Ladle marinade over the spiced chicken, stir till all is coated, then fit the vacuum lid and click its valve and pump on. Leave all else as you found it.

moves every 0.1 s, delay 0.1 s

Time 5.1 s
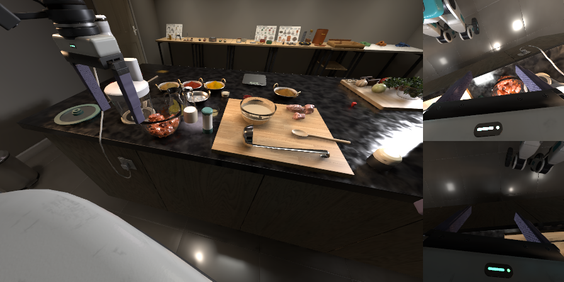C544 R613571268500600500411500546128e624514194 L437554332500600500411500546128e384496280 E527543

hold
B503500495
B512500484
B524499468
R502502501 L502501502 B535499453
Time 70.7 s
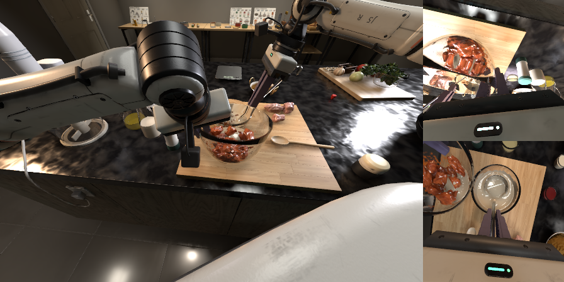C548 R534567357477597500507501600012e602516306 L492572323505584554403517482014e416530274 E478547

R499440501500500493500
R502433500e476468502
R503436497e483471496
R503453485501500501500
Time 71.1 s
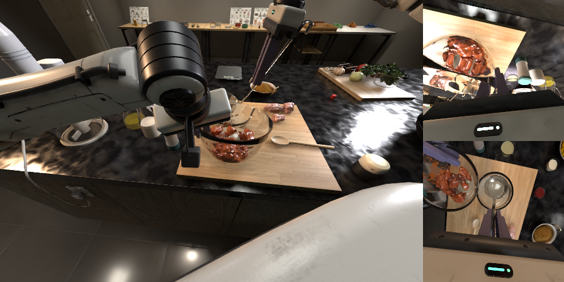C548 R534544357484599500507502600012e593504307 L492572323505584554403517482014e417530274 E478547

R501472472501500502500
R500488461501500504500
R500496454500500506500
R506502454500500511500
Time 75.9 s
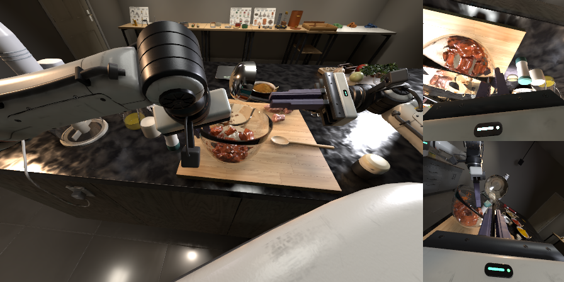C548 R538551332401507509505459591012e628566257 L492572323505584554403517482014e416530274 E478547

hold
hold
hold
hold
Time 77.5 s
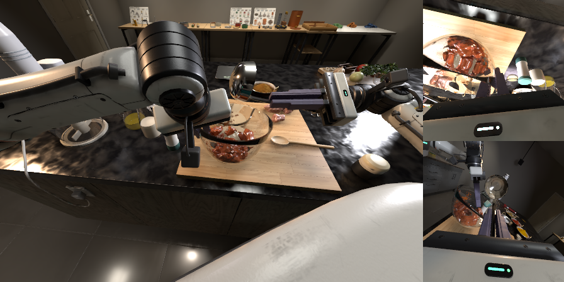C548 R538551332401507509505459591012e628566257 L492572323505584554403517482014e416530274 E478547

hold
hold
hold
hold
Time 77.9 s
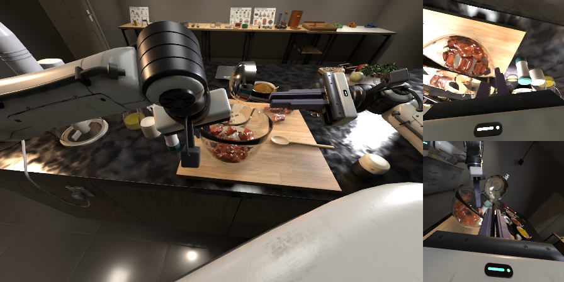C548 R538551332401507509505459591012e628566257 L492572323505584554403517482014e416530274 E478547

hold
hold
hold
hold
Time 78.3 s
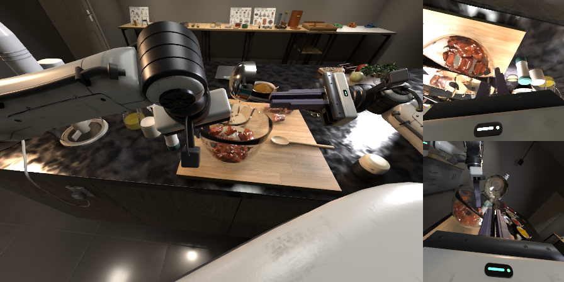C548 R538551332401507509505459591012e628566257 L492572323505584554403517482014e416530274 E478547

hold
hold
hold
hold
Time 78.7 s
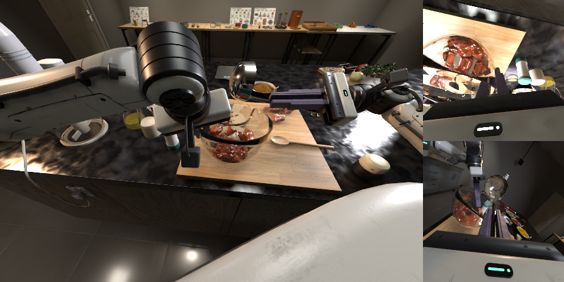C548 R538551332401507509505459591012e628566257 L492572323505584554403517482014e416530274 E478547

hold
hold
hold
R503498496495502494500
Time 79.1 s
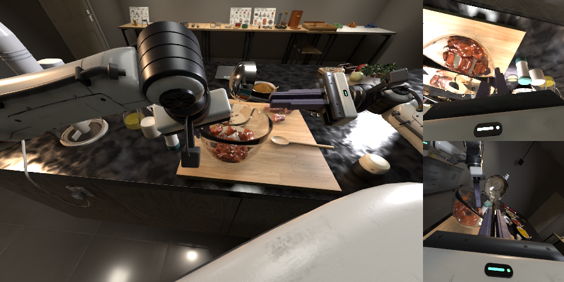C548 R538551332401507509505459591012e628566257 L492572323505584554403517482014e416530274 E478547

R506496492489503486500
R507492489484504478500
R507489488480506473500e507467517
R505487489478507471500e502461532
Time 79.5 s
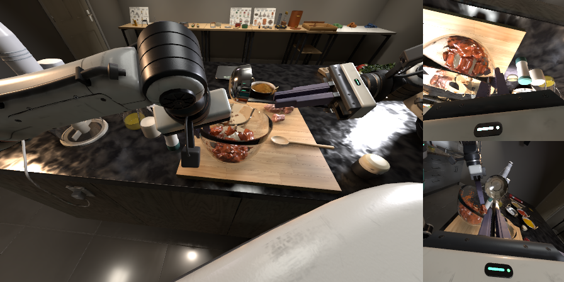C548 R540549329406533510502476597012e631555260 L492572323505584554403517482014e416530274 E478547

R502485494478507471500e496453545
R493484511485505471500
R483483529493502470500
R481484542497501473500
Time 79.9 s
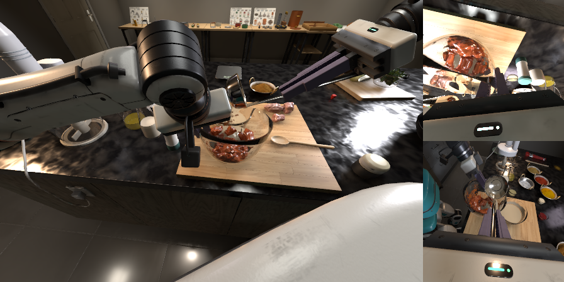C548 R539542331432573504506500600012e624529284 L492572323505584554403517482014e416530274 E478547

R485486549499501477500e451441549
R493494551499501482500
R499503549500501486500
R502527533501500492500
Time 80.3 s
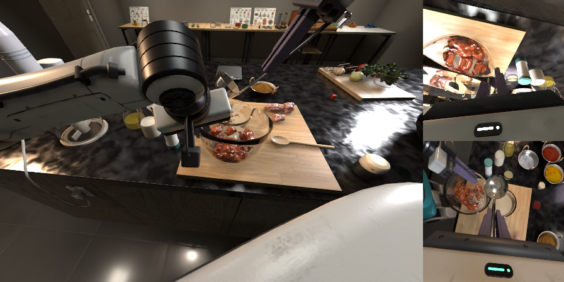C548 R534538351460592501507502600012e604510302 L492572323505584554403517482014e417530274 E478547

R502550513
R502561502501500500500
R501560499e515521495
R500549498500500500500e510514496
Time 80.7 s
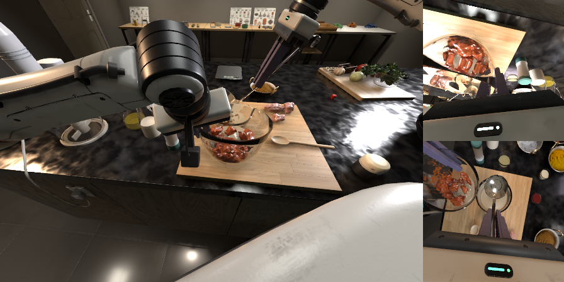C548 R534560357466594502507501600012e607518302 L492572323505584554403517483014e416530274 E478547

R500537496500500499500
R500520497
R500507498500500499500
R500499499500500498500
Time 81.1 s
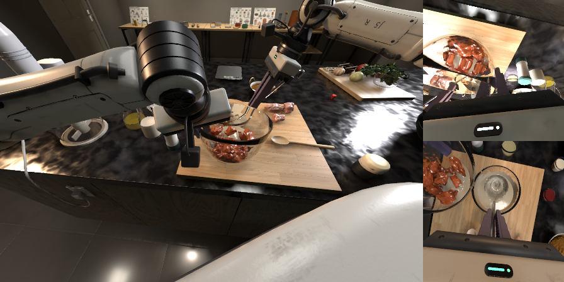C548 R534573357466594502507500600012e609521302 L492572323505584554403517482014e416530274 E478547

R499493500500500497500
R497471501499500492500
R496446503499500488500
R497432502500500491500e469463509
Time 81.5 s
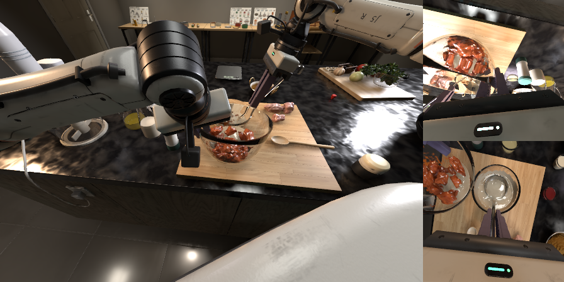C548 R534565357476597500507501600012e600513306 L492572323505584554403517482014e416530274 E478547

R501431499e478468501
R504440492e488476496
R504453484
R501472470501500503500
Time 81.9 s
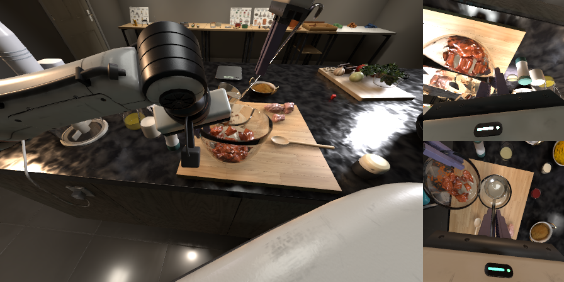C548 R535536354481598501507501600012e594502305 L492572323505584554403517482014e416530274 E478547

R499490457500500505500
R502499452500500508500
R506503452500500512500
R513508458501499520500
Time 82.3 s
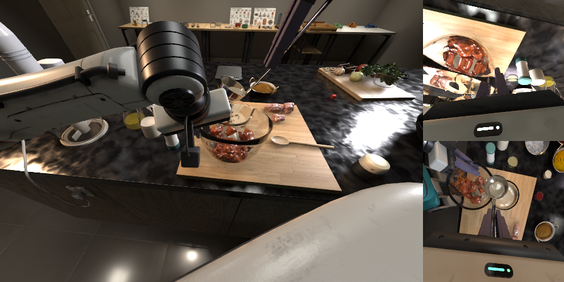C548 R536534335470595503507499600012e609509297 L492572323505584554403517482014e416530274 E478547

R520513464502499528500
R518517478505496532500
R510520493511493533500
R502521504515491533500e520565446
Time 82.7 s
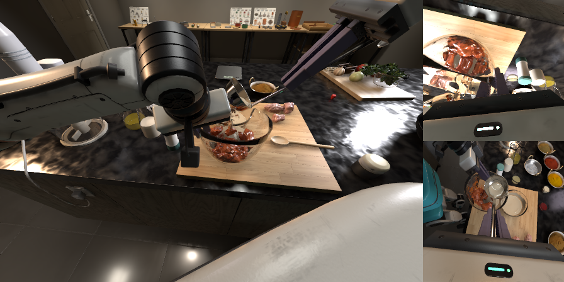C548 R542541326431572508503492600012e628538276 L492572323505584554403517483014e416530274 E478547

R498520508517491534500e508559452
R495516510517492534500
R492513511518494533500
R489504511518496533500e490539484
